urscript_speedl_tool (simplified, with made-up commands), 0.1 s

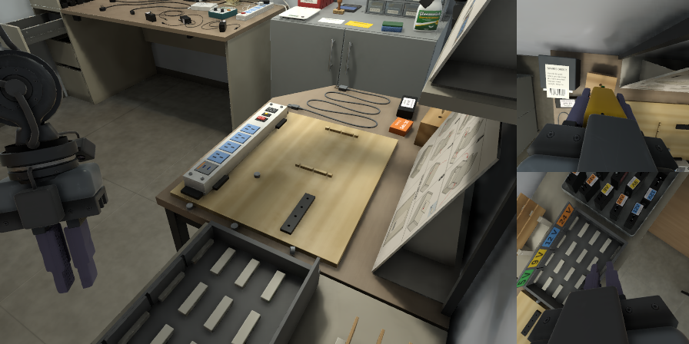R -218 333 231, 10 91 -41, -97 0 -25, 14. L 468 300 778, 18 98 -13, -60 0 -80, 46. Base. Camera 531, -2 63 78, 100 3 0

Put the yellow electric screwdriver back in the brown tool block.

right: speedl(in_tool([0.000, 0.000, 0.000, 0.00, 0.00, 0.00]), a=5)
right: rq_move(216)
left: speedl(in_tool([-0.014, -0.008, 0.017, 0.00, 0.00, 0.00]), a=5)
left: rq_move(157)
set_base([0.000, 0.000, 0.00])
